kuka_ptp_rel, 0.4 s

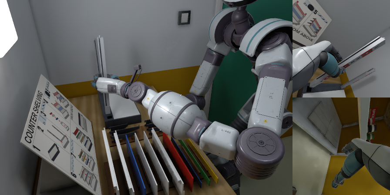R joints 50 0 -122 67 9 -109 108, 234 -2 364, -10 -67 -73, 98 -18 3, 119, tips 21 -14 152, 30 130 154, 6 130 154. L joints 79 54 -60 114 31 -15 125, 769 54 1130, 17 -98 -12, -98 -17 -2, 17, tips 21 -40 153, 29 -77 155, 5 -78 154. Torso joints 454. Base. Camera 678 1016 1534, -9 -87 -48, -99 12 -3

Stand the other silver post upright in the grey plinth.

R: PTP_REL {A1 0.04, A2 0.00, A3 0.01, A4 0.07, A5 0.00, A6 -0.09, A7 -0.01}
L: PTP_REL {A1 -2.39, A2 -0.36, A3 1.12, A4 -0.45, A5 -1.63, A6 1.21, A7 0.42}
L: GRIP(2.1)
